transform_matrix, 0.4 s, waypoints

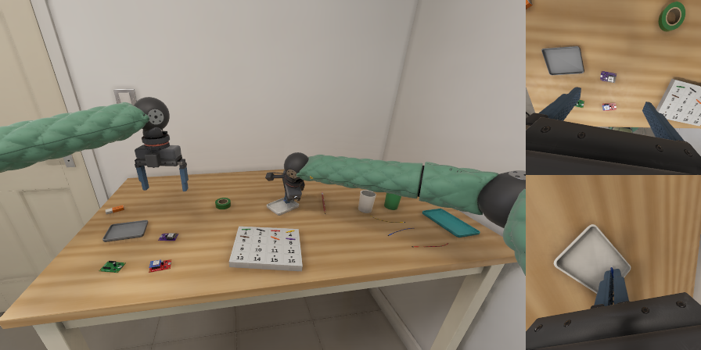R 965 -45 31, 47 10 -88, 86 18 48, 4. L 753 332 186, 0 0 -100, 0 -100 0, 110. Camera 157 8 497, 91 5 -41, 6 -100 0
right matrix: -0.201 0.861 0.468 0.965 0.980 0.177 0.097 -0.045 0.001 0.477 -0.879 0.031; gripper: 0.004
left matrix: 1.000 0.000 -0.002 0.753 0.000 -1.000 0.000 0.332 -0.002 0.000 -1.000 0.186; gripper: 0.110

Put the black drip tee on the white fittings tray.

right matrix: -0.201 0.861 0.468 0.965 0.980 0.176 0.097 -0.045 0.001 0.477 -0.879 0.031; gripper: 0.020
left matrix: 1.000 0.000 -0.001 0.753 0.000 -1.000 0.001 0.332 -0.001 -0.001 -1.000 0.186
